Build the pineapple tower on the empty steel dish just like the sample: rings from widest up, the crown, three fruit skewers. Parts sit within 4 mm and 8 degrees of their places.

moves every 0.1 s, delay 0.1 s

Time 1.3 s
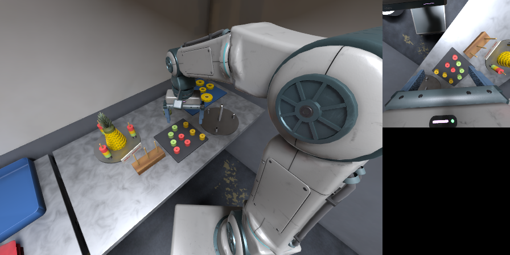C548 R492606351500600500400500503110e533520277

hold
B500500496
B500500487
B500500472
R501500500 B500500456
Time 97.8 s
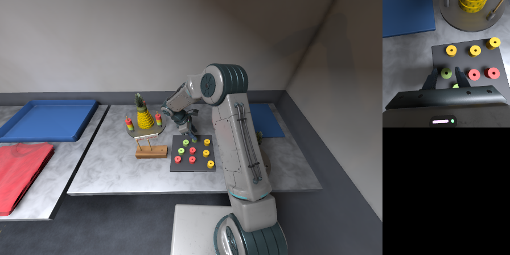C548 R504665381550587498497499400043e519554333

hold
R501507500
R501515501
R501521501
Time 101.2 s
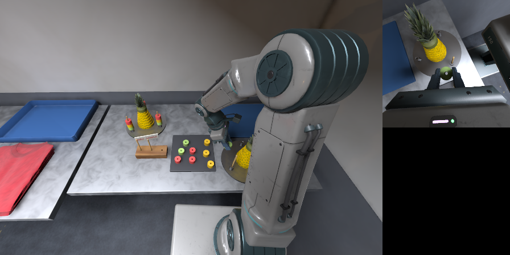C548 R542638345547587485469500405028e536526297

R522493479500505499500
R512504489500503499500
R505510495
R501511499
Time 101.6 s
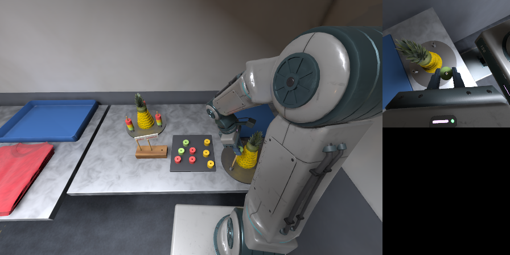C548 R549636338547587482463500407028e538522288

R500509500
R500506501
R500504500
R500502500
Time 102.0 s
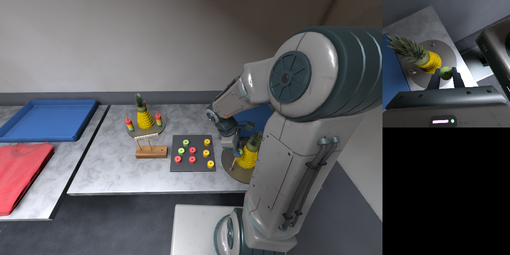C548 R549640337547586482463500407028e538523290

hold
hold
R499504500
R499508500
R499512500
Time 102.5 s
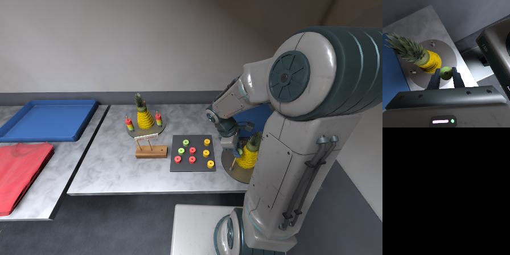C548 R549641337547587482463500407028e538524291

R500515500
R500522500
R500529500
R500534501
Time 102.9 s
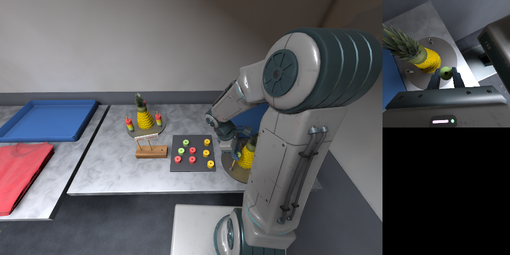C548 R549647337547586482463500407028e538526297

R500535501
R500532501
R499528500
R499520500e502511518
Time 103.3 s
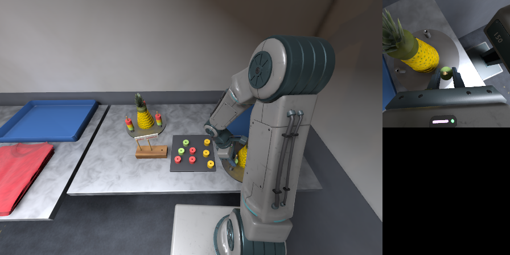C548 R549661337547586481463500407028e538532310

R500512500
R501505500
hold
hold
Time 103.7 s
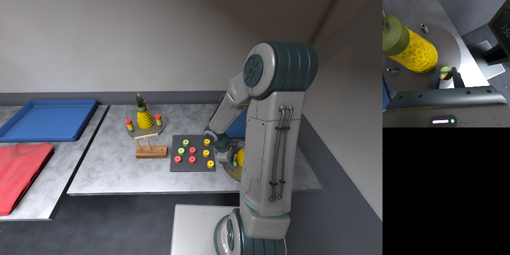C548 R549667338547587482463500407028e538535315

R500500500
hold
hold
R500500500500500500515
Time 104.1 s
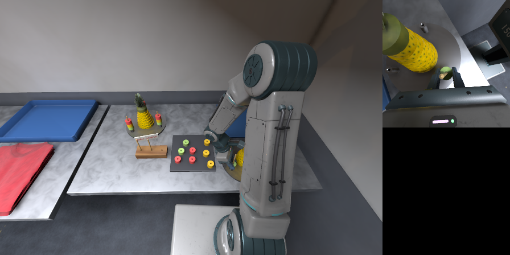C548 R549667337547587482463500407028e538535315

hold
hold
hold
R498496501
R495490502
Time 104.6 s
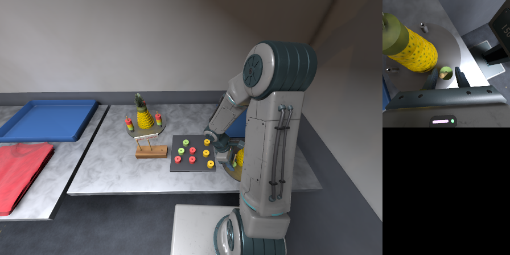C548 R549667337547587482463500407043e538535316

R491487503
R487488503500502500500
R477492503500505500500
R462497504500508500500
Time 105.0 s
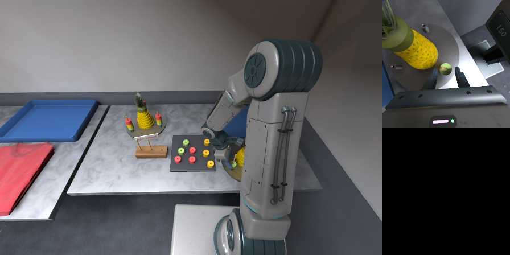C548 R546663338546587481462500407043e537534313

R453500505500509500500
R453500505500510500500
R464502504500508501500
R480506502500505501500
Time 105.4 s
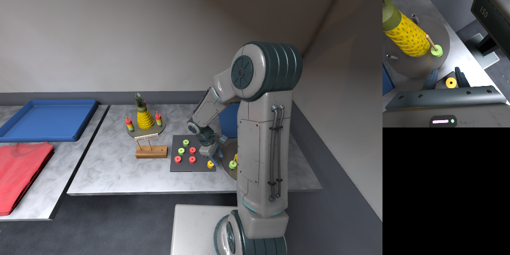C548 R529662340544587476451501413043e531536316

R492508501
R498507500
R500504500500500500500
hold
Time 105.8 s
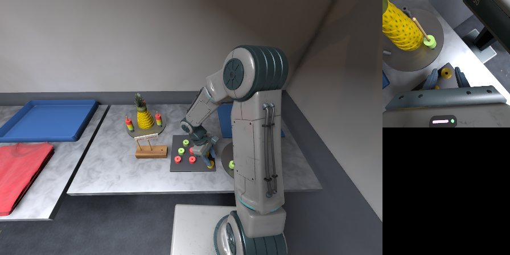C548 R523664341542587474447500415043e529539320

hold
hold
R501507500
R501515500
R501521501
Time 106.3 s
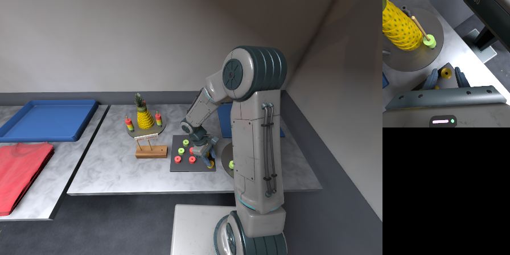C548 R523665341542587474447500415043e529539320

R500520501
R500514500
R500507500
hold
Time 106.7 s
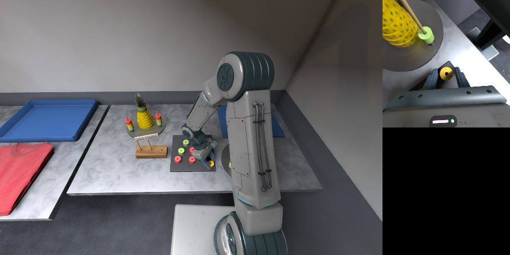C548 R524673341542587474447500415043e527544325

hold
R500500500500500500482
hold
hold
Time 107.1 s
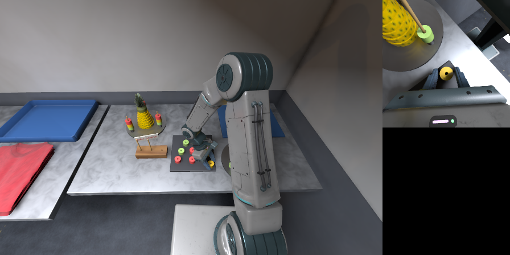C548 R524673341542587474447500415030e527544326

R500500500500500500492
hold
hold
R500500500500500500504
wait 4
R501493500
R501484499
R505469498500499500500
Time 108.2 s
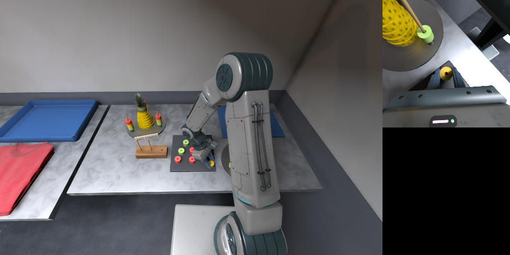C548 R524673341543587474447500415029e527544325

R511459498500498500500
R520455497500496500500
R528456496499495500500
R533457495499494500500
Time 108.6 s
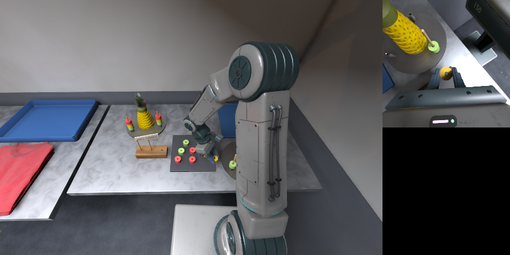C548 R528658340543587476450500413029e532534313

R534458495500494499500
R533461494500493499500
R531466495500494499500
R525479496499495500500
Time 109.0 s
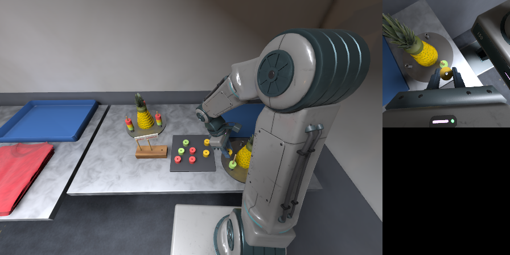C548 R541641339545587480458500409029e537525295

R518492498499497500500
R509503499
R503509500
R500510500
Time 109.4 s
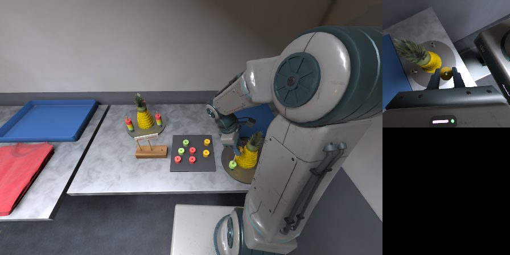C548 R549636337546587481463499407029e538523288

R500508500
R500505500501499500500
R500504500
hold
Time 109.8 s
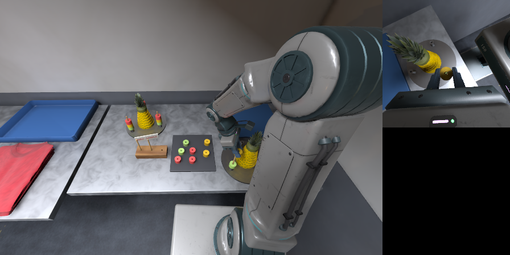C548 R549639337546587481463500407029e538523291

hold
R500500500
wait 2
R499503502
R498507503
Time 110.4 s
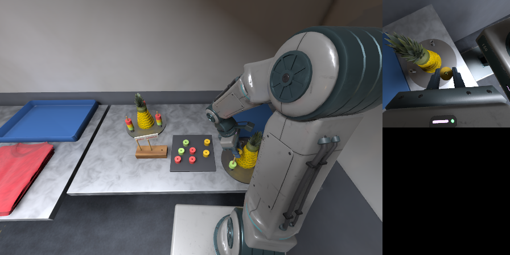C548 R549640337546587482463500407029e538523291

R498511503
R500515501
R501523499
R502531498
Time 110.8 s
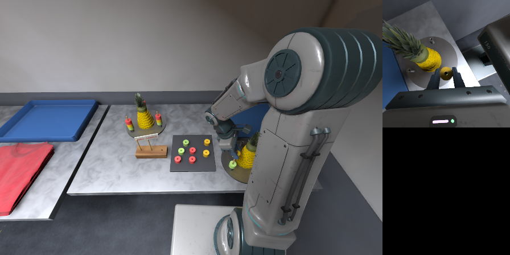C548 R549645338546587482463500407029e538525295

R502535498
R502533498
R501525499
R500515499
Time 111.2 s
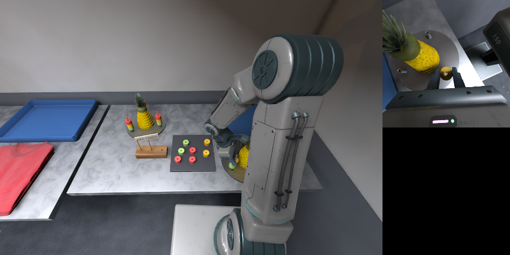C548 R549659337546587482463500407029e538530307

R500507500
hold
hold
R500500500500500500514
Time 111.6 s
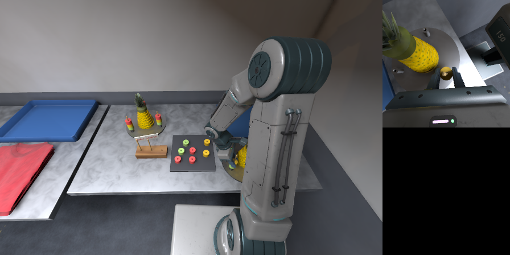C548 R549661337546587482463500407029e538532310

hold
hold
hold
R500498500
R497492501
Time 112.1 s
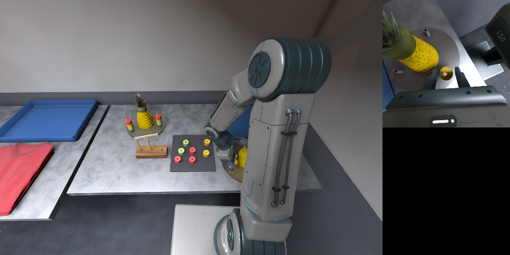C548 R549661337546587482463500407043e538532310

R493486503
R490484503500502500500
R487485504500504500500
R477491505500509500500
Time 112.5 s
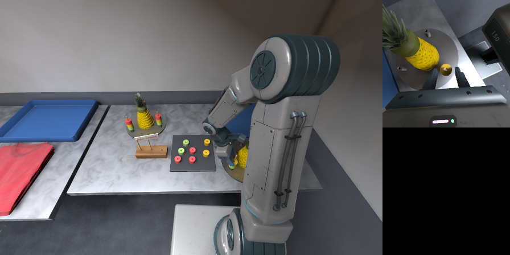C548 R546656338546587481462500408043e538530307

R465496506500515500500
R457501507500519500500e492511520
R454502508500520500500
R453502508500520500500
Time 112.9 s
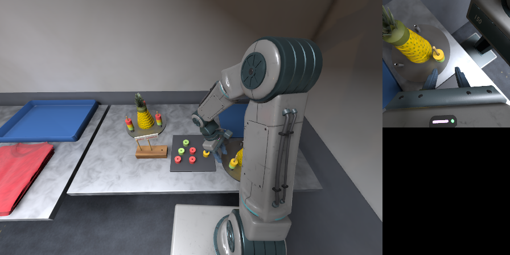C548 R532655341541587472443500418043e535532310

R452502509500520500500
R452503508500520501500
R453505508500520501500
R458510507500518500500
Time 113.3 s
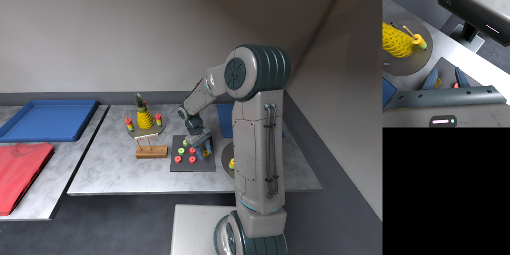C548 R513656344532587462422500437043e530538318

R465515507500515500500
R478518504500510501500
R490517502
R498513500
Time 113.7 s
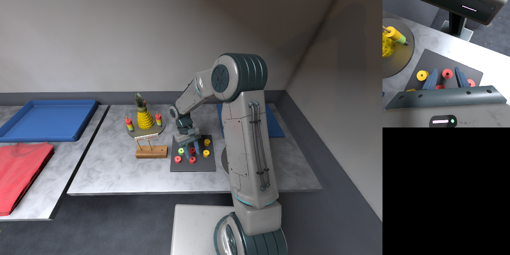C548 R500662346524586456412500452043e524545325

R500508501500500500500
hold
R501501500
hold
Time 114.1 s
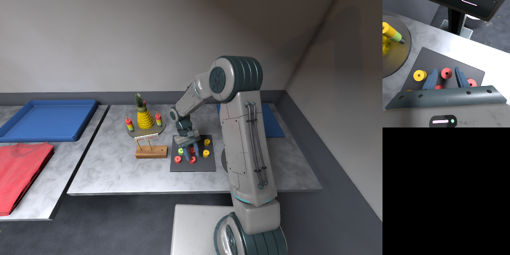C548 R500665346524586456412500452043e523547328

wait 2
R500507500
R500514500
R500520500
R500519500
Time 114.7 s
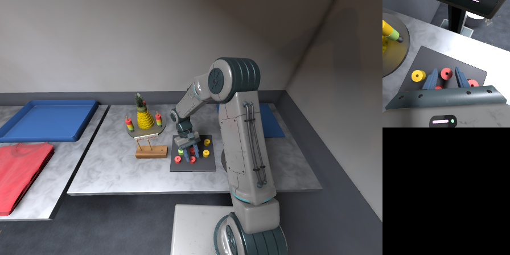C548 R500668346524586456412500452043e523548329

R500513500
R500507500
hold
hold
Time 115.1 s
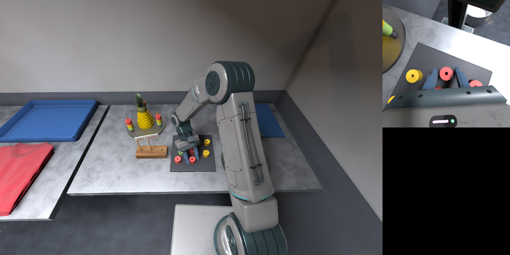C548 R500673346524586456412500452043e522552332

R500500500500500500481
hold
hold
hold
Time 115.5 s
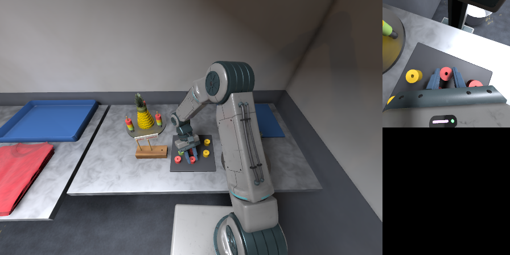C548 R500673346524586456412500452030e522552332

hold
R500500500500500500492
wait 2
R501493500
R503485499500499500500
R514475497500495500500
R526470495500490500500
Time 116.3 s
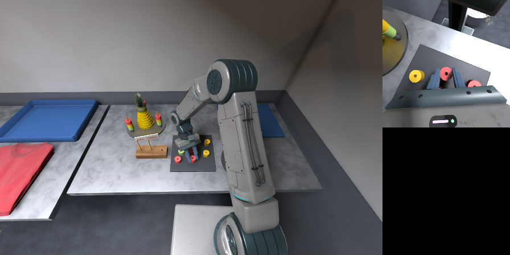C548 R501670346524587456413500451029e523550331

R538466493500485500500
R543465492500482500500
R546465491500481500500
R546466491499481499500
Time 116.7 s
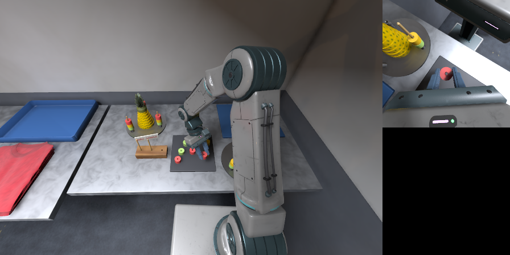C548 R516656343533587463425500434029e529539320

R546466491499481499500
R546466492500481499500
R546467491500482500500
R544470491500483500500
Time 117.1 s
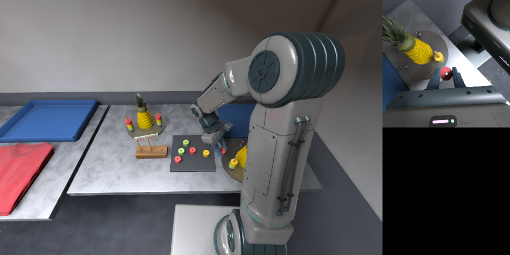C548 R535642340541587473445500416029e535528303

R536480493499485499500
R526491495500488499500
R515503498
R506509499500498500500
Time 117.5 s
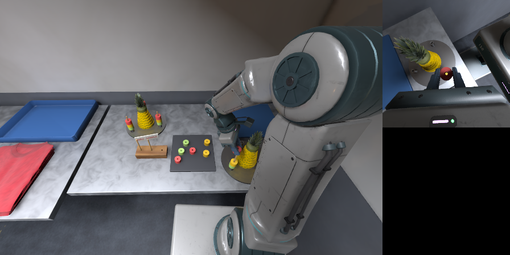C548 R548635337546587481462500407029e538523288

R501511500
R500509501
R500506500
R500504500
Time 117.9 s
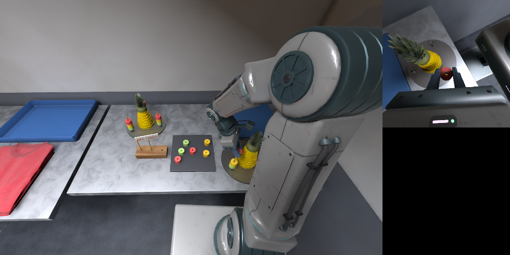C548 R549639338546587481463500407029e538523290

R500502500
hold
hold
R500505500
R500510500
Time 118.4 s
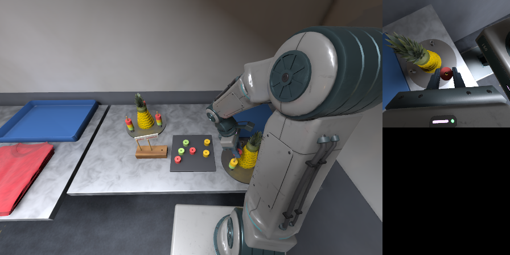C548 R549640337546587481463500407029e538524291

R501515501
R501519500
R501526500
R500530499
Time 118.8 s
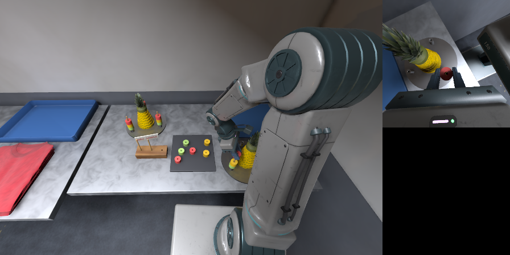C548 R550646338546587481463500407029e539525296

R500524500
R500515500e503507513
R500506500e503503506
Re502501502
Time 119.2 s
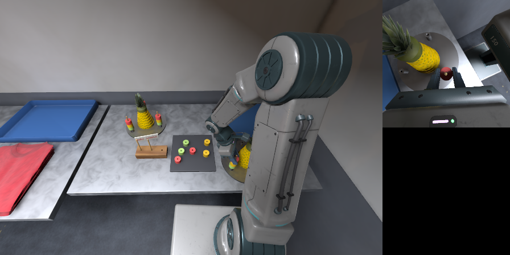C548 R550655337546587481463500407029e539529305

hold
hold
hold
R500500500500500500514
hold
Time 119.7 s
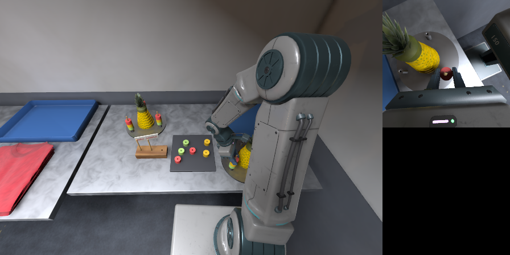C548 R549656337546587481463500407029e540529305

hold
hold
R498496501
R495489502
R492484503
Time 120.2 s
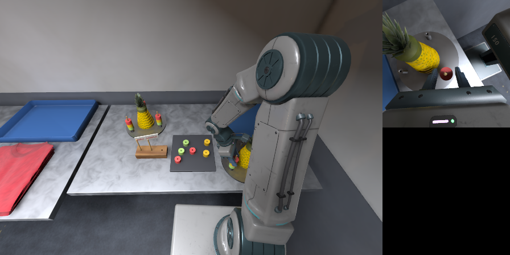C548 R549655337546587481463500407043e539529305

R489483503500501500500
R480485505501505501487
R466488507502510503500
R453490510502514505500
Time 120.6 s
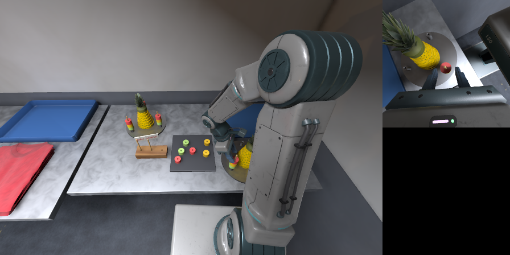C548 R544649339545587481460500408032e538527301

R446491511503516505500
R443492512503517505500
R442492512504517506500
R442492513504517506500
